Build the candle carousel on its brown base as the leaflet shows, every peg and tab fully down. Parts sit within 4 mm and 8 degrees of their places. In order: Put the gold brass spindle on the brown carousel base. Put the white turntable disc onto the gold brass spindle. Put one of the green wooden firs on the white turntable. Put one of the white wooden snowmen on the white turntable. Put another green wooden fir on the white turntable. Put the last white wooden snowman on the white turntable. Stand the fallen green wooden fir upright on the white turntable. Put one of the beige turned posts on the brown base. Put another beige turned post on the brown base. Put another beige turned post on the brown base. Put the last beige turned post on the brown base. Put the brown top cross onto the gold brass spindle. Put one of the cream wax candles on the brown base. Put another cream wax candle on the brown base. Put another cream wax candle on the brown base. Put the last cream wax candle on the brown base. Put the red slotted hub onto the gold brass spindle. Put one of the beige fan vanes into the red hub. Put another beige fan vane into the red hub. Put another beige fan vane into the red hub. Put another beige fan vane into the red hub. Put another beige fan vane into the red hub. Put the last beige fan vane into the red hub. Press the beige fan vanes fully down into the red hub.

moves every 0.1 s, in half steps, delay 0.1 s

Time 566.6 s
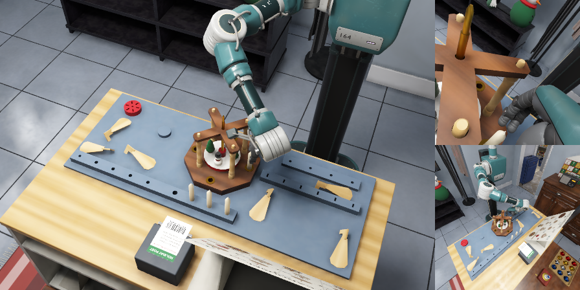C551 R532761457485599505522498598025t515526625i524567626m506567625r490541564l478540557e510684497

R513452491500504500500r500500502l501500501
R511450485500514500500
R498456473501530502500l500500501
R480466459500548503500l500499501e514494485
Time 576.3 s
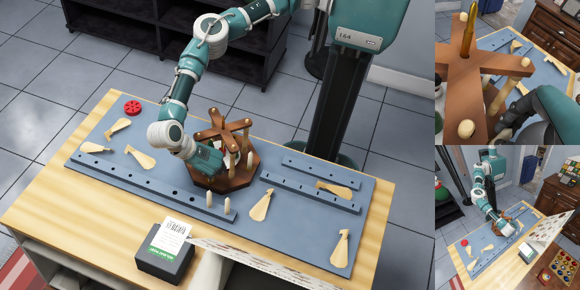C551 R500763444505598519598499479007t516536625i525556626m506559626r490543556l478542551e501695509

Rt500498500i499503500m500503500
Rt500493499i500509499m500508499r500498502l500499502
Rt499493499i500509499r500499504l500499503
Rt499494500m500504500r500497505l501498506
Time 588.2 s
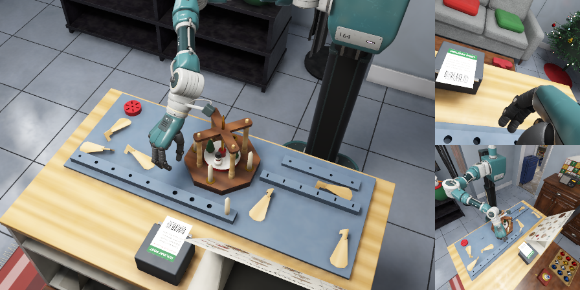C551 R477751441513598484424499435025t515526625i524566625m506567626r490540566l479539560e488683546

R608508450497540500500
R608508450497538497500
R599508456497534497500
R582506463499530498500e535506416
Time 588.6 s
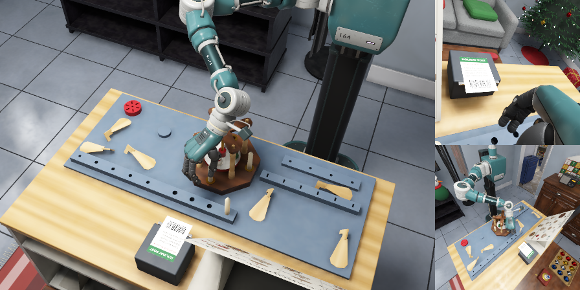C551 R499753430509597479409500459025t515526625i524566625m506567626r490540566l479539560e492684526

R552502478499520498500e525502444
R525500492e511502477
Re502502496
hold
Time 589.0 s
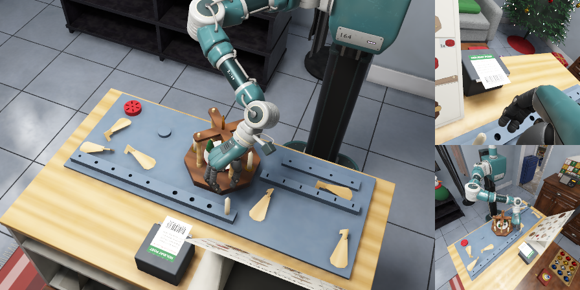C551 R510754425507597478404500473025t515526625i524566625m506567626r490540566l479539560e497685514

hold
hold
hold
R502500499
hold
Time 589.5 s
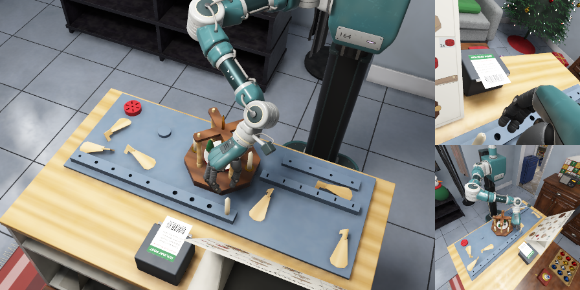C551 R510754425507597478404501473025t515526625i524566625m506567626r490540566l479539560e497685514

hold
hold
R511514488
R517532477500500503500
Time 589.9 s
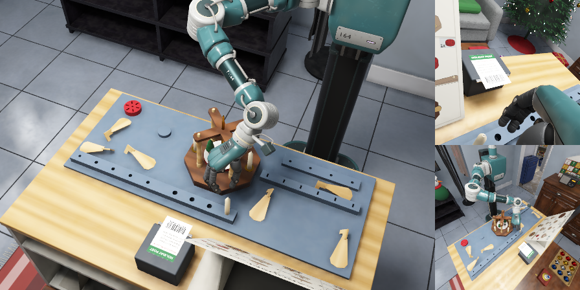C551 R510755424507597478404501473025t515526625i524566625m506567626r490540566l479539560e497685514

R516546473
R510546478
R506528489
hold
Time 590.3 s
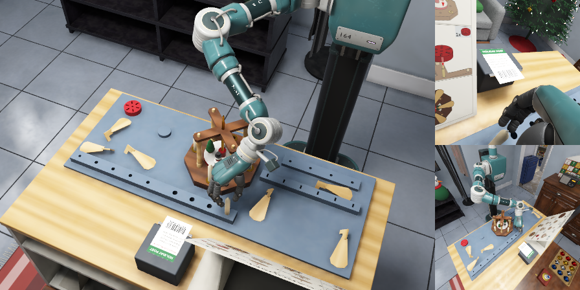C551 R513764419506597478404500473025t515526625i524566625m506567626r490540566l479539560e501690508

hold
hold
hold
Rt500506500i500496501m501495500
R503500500
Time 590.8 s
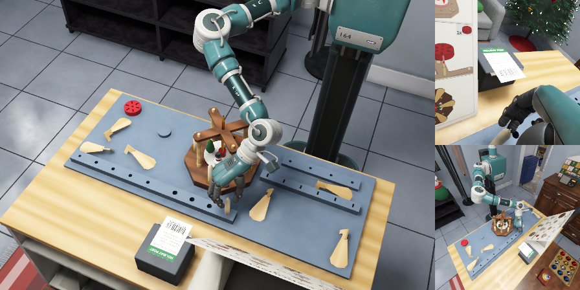C551 R513764419506597478404500473025t515527625i524566625m506567626r490540566l479539560e501691508

Rt500506500i500495500m500494500
Rt500506500i500493500m500494500
Rt500505500i500493500m500494500
Rt500505500i500494500m500494500
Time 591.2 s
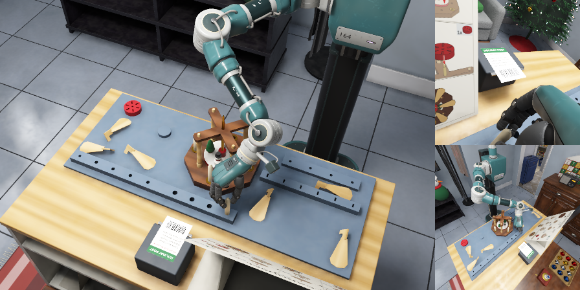C551 R513764419506597478404500473010t515534625i524560626m506559626r490540566l479539560e501691508

Rt500501499i500492499m500499499
Rt500506498i500496498m500497498
Rt501512496i499495498m499495497r500501498l500501498
Rt502516495i498496498m499493497r500500497l501500497
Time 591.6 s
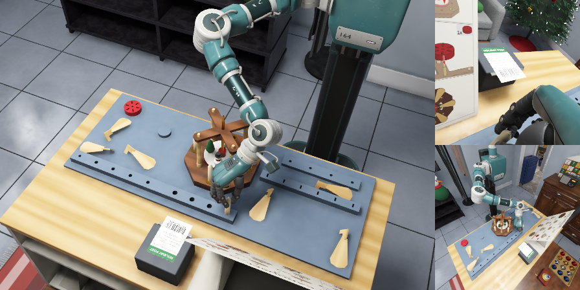C551 R513764419506597478404500473007t515534625i524555626m507557625r490540566l479539560e501691508

R501486502t502513496m499494498l501501497
R501464502t501511497r500500497l501501497e497480503
R507444505500502500500r500500497e495468504
R516436510r500500497l500500498e494470505
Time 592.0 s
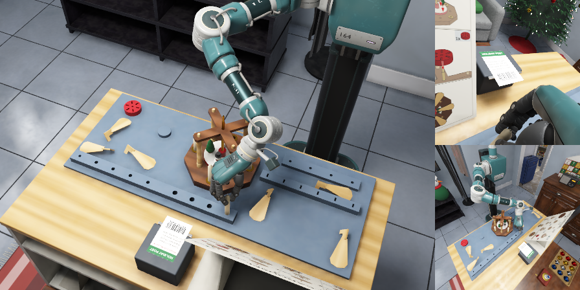C551 R512760419506597478404500473005t515536624i524556626m506557626r490540562l479540556e501689508

R526430520500504500500r500500497l500500498
R536416529500508500500e495462510
R547406536501510502500r500501497l500501498e498454507
R553402536501508502500t501513496i499494498m500493497l500501498e503450503
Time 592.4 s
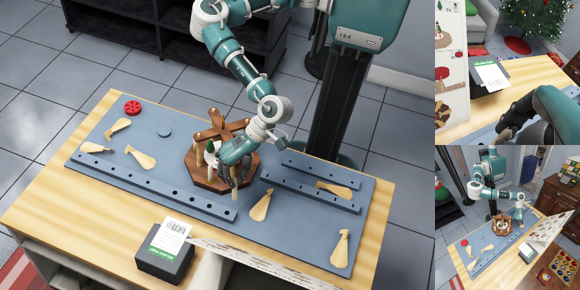C551 R518744424505597477403500477005t515536625i524556626m506557626r491540559l479540553e500682510

R554404540501508502500t501514495i499493497e506454500
R551406549501510502500t501515495m500492496r499501499l500501499e504456505
R547416563500512500500i498493497l500501499e502458511
R542434578500514500500r499501499e500450521
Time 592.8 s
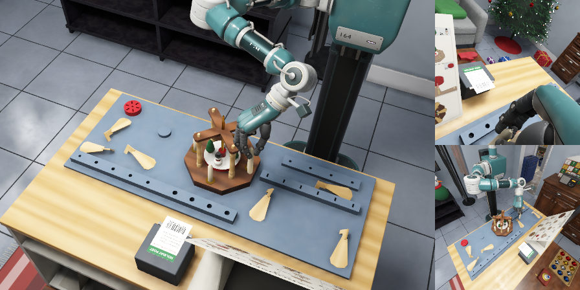C551 R528724433502597478401498484005t515537624i524555625m506557626r490541557l478541552e500672511

R535454594503516500500r500501499e499438533
R526472605504518502500e500428543
R518488612503518503500e501428550
R515496614501518502500e505430554
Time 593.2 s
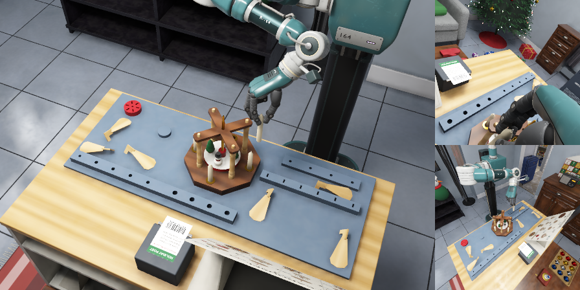C551 R534716453499598478400497495005t515536624i524555625m506557626r490542556l478542551e500659517

R512506614503518500500e504444553
R507516611503518500500e504456550
R495538597503518500500e493486541
R481564578503516500500
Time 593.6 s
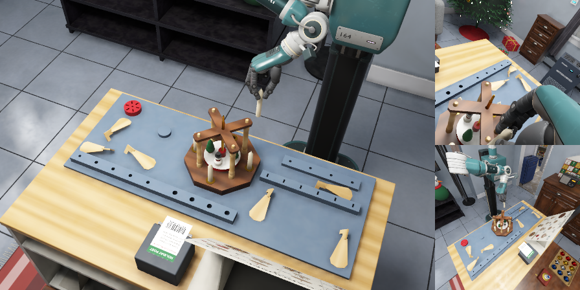C551 R535718476495598479400497508005t515536624i524555625m506557626r490542556l478542551e501647528

R465586552504514502500
R456598528504510502500t499510496i499495498m500494497r500501500
R455602513501508502500t499511496
R454600508501508502500t500513496i499494498m500493497e471582512
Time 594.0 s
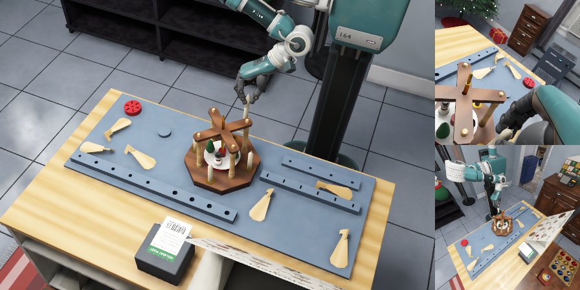C551 R527736486493598482401496517005t515536624i524555625m506557626r490543556l478542551e496655532

R463590506t500514495e473588515
R477574504500504500500t501515495i499494498e479584516
R491548502i498493498m500492496e486562515
R498522501
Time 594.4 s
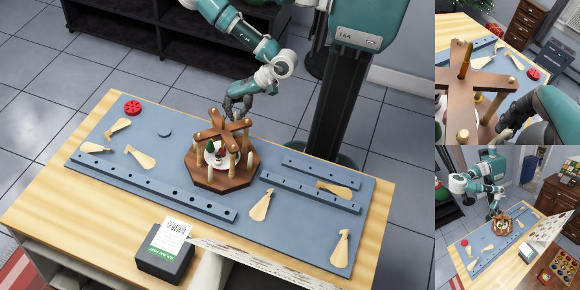C551 R520754487492598483402496521005t515537624i524555625m506558626r490543556l478542551e491672533

hold
hold
hold
R503500500t500510497i499495498m499494497
R506502500
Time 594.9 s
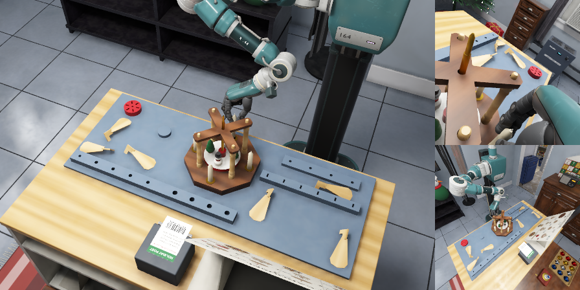C551 R520755487492598483402496521005t515536624i524555626m507558626r490543556l478542551e490676534

R507502499
R507502499
R506502500
R503504503
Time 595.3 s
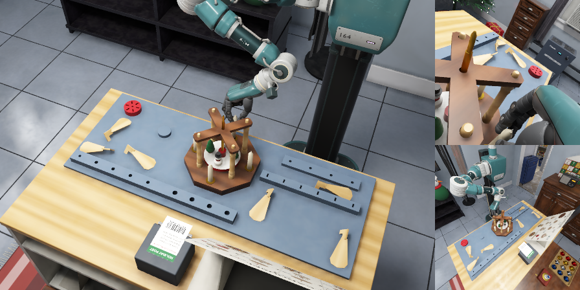C551 R520756487492598482402496521005t515536624i524555626m506557625r490543556l478542551e491677533

R503504503
R501504502
R501504502
R501504502
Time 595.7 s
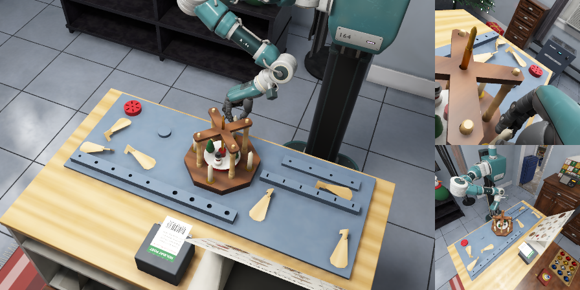C551 R520757487492598483402496521005t515536624i524555626m506557625r490543556l478542551e490677533

R503504503
R504506502e497512505
R503508500e495520510
R500510500499500498500e493518517
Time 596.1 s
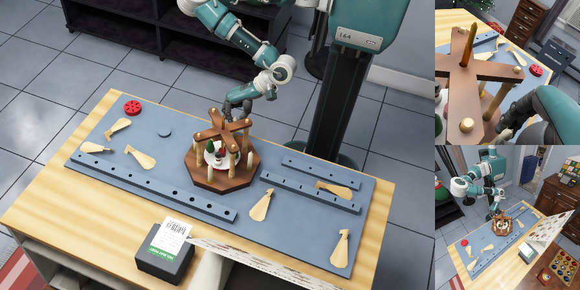C551 R520758487492598483402496521005t515536624i524555626m506557625r490543556l478542551e490678533

R500510503e495512515
R501508502499500498500e498510510
R503508500
R503508500
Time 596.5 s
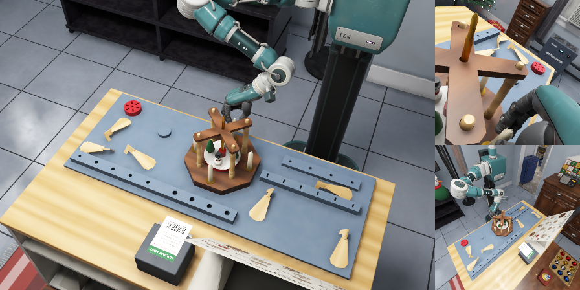C551 R520760487493598482402497521005t515536624i524555626m506557625r490543556l478542551e490682535

R503510500
R503510500
R501510502
R503508503e500514506
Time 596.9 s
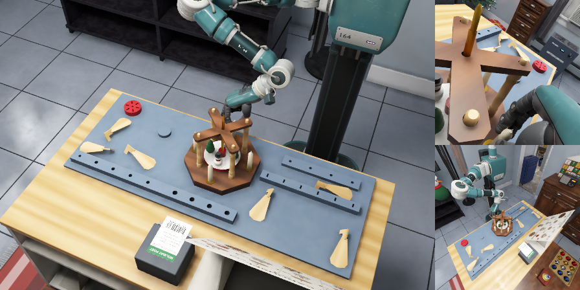C551 R520762487493598482402497521005t515536624i524555626m506557625r490543556l478542551e490683534

R503498500e500498503
R503498500t501512496m500494498e498496504
Re498500504
hold
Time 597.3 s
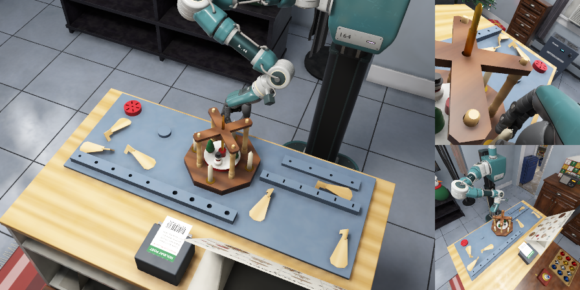C551 R520763487493598482402497521005t515536624i524555626m506558625r490543556l478542551e490683534

Ri498494498m500493497
hold
Rt500509497i499495498m500495497
R503500503t500503499i500498499m500498499
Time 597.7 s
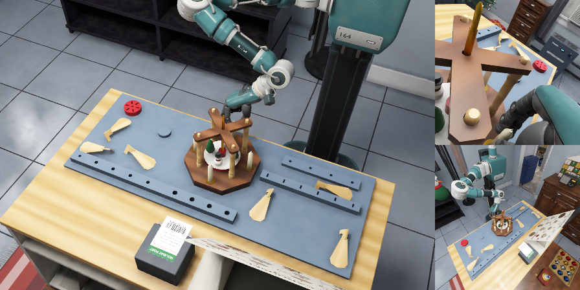C551 R520763487493598482402497521005t515536624i524555626m507558626r490543556l478542551e490683534

Rt500499500i500501500m500501500
Rt500499500i500502500m500501500
Rt500498500i500502500m500502500
Rt500498500i500502500m500503500
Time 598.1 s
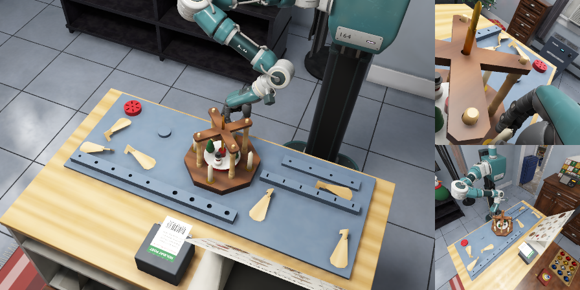C551 R520763487493598482402497521008t515535624i524557626m507559626r490543556l478542551e490683535

Rt500495500i500507500m500506500r500499501l500499501
R503498500t500490500i500512500m500510500r500500503l500500503
Rt500485500i500516500m500514500r500499504l500499504
Rt500483500i500517500m500516500r500497504l501497504
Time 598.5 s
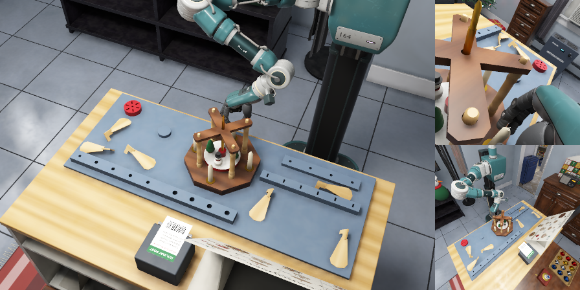C551 R520763487493598482402497521020t515530624i524564626m507565625r490542557l478541552e490683535

Rt500482500i500517500m500517500r500498506l501498505
Rt500485500i500515500m500514500l500500503
Rl500500503
Rr500500502
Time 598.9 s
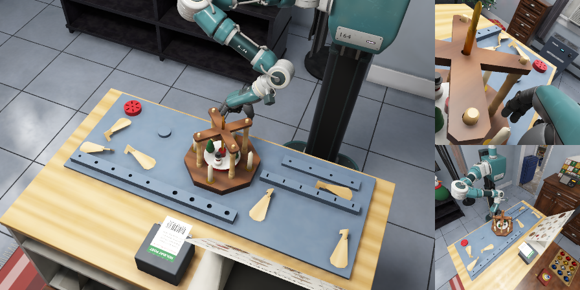C551 R520763487493598482402497521061t515509625i524585626m507585626r490540564l479539558e490683535

hold
hold
R504496502
R507478508
R505458514
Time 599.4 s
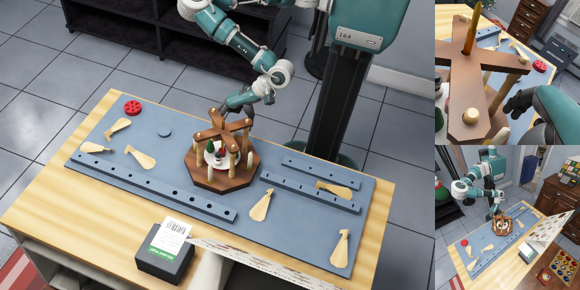C551 R520762487493598482402497521070t515504625i524589626m507589626r490540566l478539559e490683535

R494452521502500499500
R479458524503498500500
R447474531504496499500e492486597
R417490536507492499500e494504636
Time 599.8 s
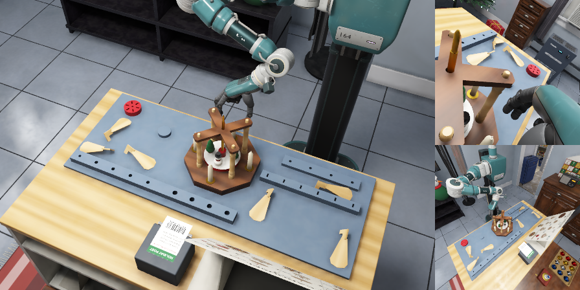C551 R518754491494598482402497520070t515504625i524589626m507589626r490540566l478539559e488680543

R401502542509490498500e504528653
R396508546507490499500
R397516543507490499500
R400522540507490499500
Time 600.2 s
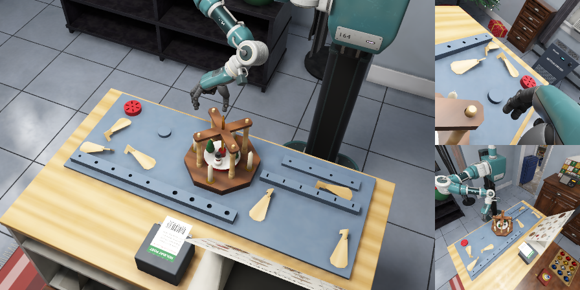C551 R499753499497599487401498513070t515504625i524589626m507589626r490540566l478539559e489684571

R400526540507490499500
R400528540507490499500
R400530540508490501500
R400532540507490502500
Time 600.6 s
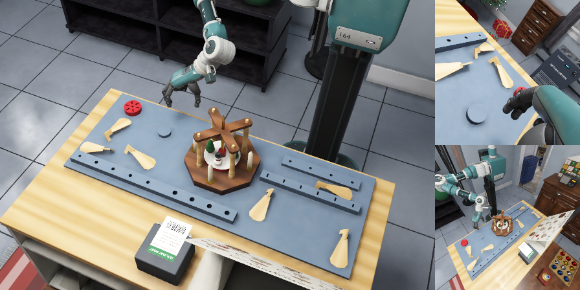C551 R477759507499600491400499505070t515504625i524589626m507589626r490540566l478539559e495688589

R400530540506490500500
R400530540506490500500e510508515
R400530540507490499500e502504506
R403528538507490499500
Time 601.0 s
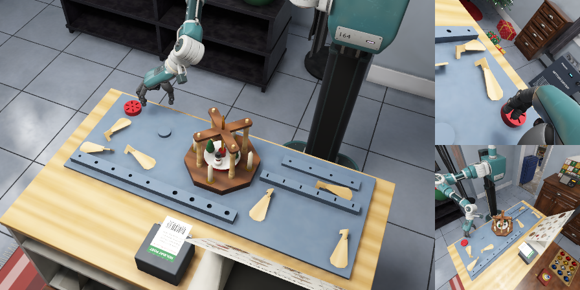C551 R455766515499600496400499498070t515504625i524589626m507589626r490540566l478539559e498689594

R414526533506492500500
R429520525504494502500
R459510514501496502500
hold
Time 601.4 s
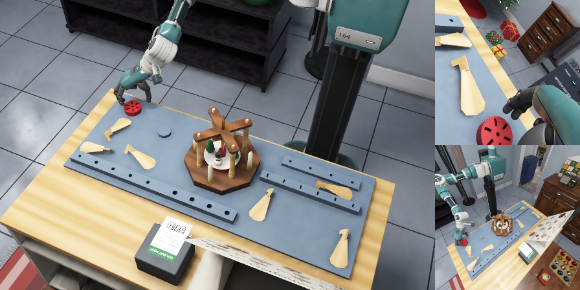C551 R437771522500600500400500492070t515504625i524589626m507589626r490540566l478539559e497689592

R503498500
hold
R503502500
R502514499
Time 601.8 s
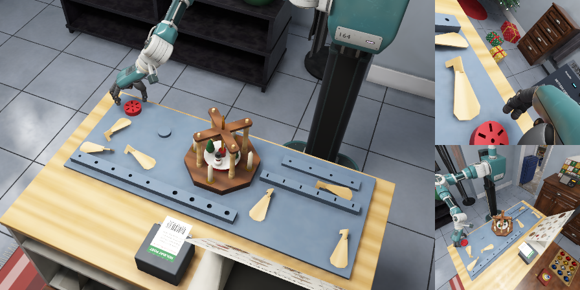C551 R435772523500600500400500491070t515504625i524589626m507589626r490540566l478539559e496689592

R503528497
R503536497
R503534497
R503520500
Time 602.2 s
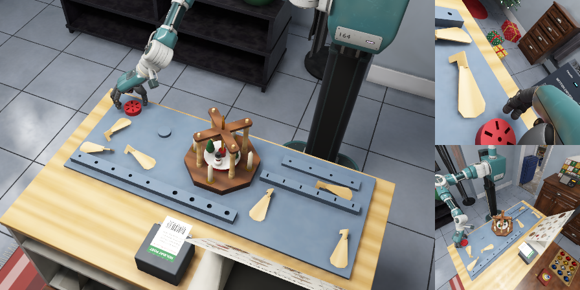C551 R435777522500600500400500491070t515504625i524589626m507589626r490540566l478539559e495689588

hold
hold
R503498500
Rt500502500i500499500m499497500
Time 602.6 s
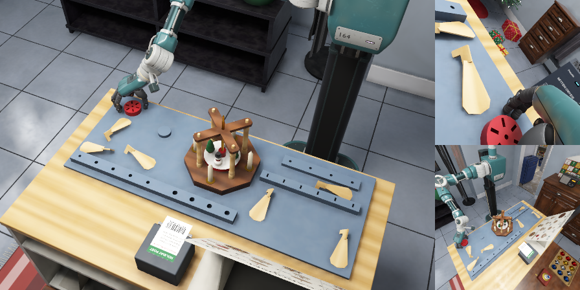C551 R435780522500600500400500491070t515504625i524589626m507589626r490540566l478539559e494688587

Rt500505500i500497500m500495500
Rm500495500
Rt500504500i500496500m500495500
Rt500504500i500496500m500495500
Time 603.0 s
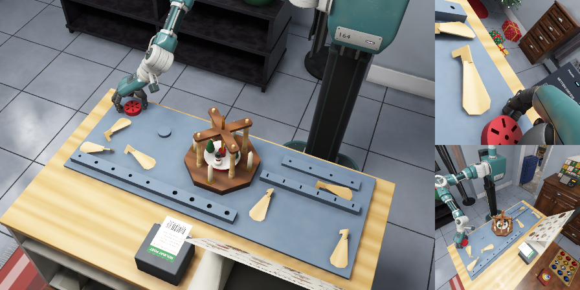C551 R435780522500600500400500491063t515508625i524587626m507585626r490540566l478539559e494688587

Rt500504500i500496500m500495500
Rt500504500i500496500m500495500
Rt500499500i500495500m500500499
Ri500495500
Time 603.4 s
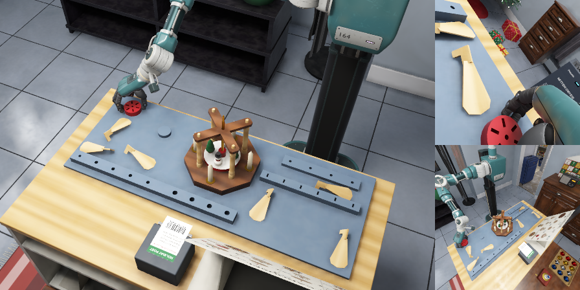C551 R435780522500600500400500491056t515510625i524582626m506580626r490540566l478539559e494688587

Ri500495500
Rt500503500i499499500m500498500
Rt501511499i499497499m500495499r500500498l501500499
Rt501518498i499494499m500492499r500500497l501500497
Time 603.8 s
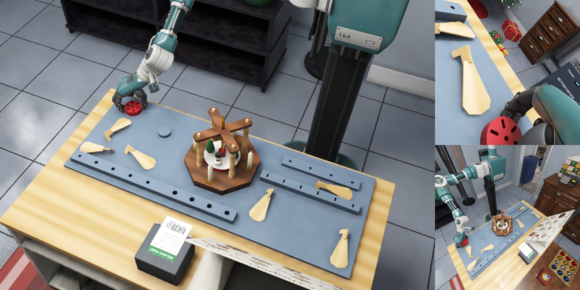C551 R435780522500600500400500491055t515509625i524579626m506580625r490540566l478539559e494688587

Rt501518498i499492499m500492499
R503494500t501518498i499490499m500490499r500500497l501500497
R507476499500498500500i499489499r500500497l501500498
R513456494500496500500t501518498l500500498
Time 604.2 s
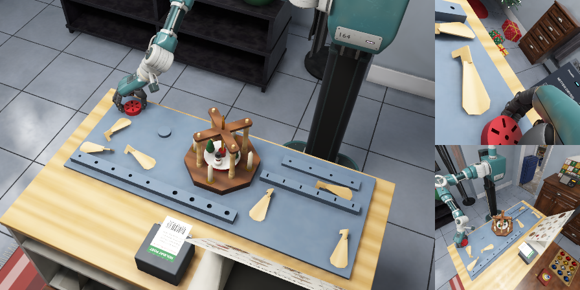C551 R435780522500600500400500491052t515511624i524579625m506579625r490540562l479539556e494688587

R533442479500490500500i499490499r500500497l500500498
R555438463500482500500
R568434451500476500500r500501497l500501498
R573432447502472499500
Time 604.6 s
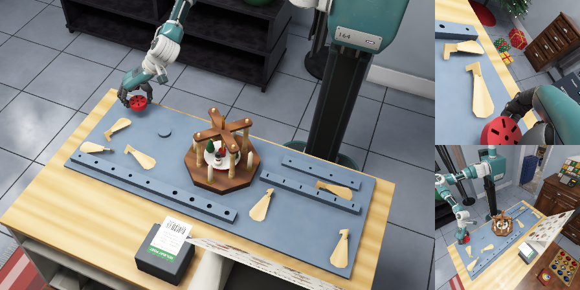C551 R443768517500600500402500481052t515511624i524578626m507579625r491540559l479539554e497689592

R574430445502472499500
R574428445500472500500r499501499l500501499
R576428447499474498500
R576428447500474497500
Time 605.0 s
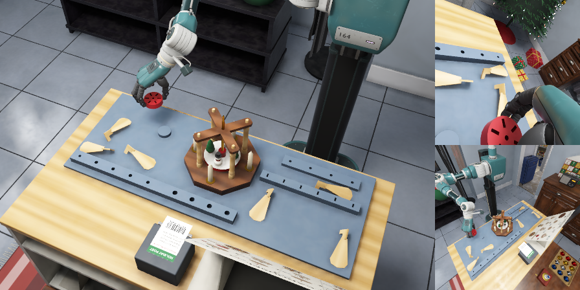C551 R458753505499600500408499462052t515511624i524578626m507579625r490541557l479541552e498689594

R576428444502472499500r500501499l500501499
R576428444500472500500
R574430445500472500500
R574430445500472500500
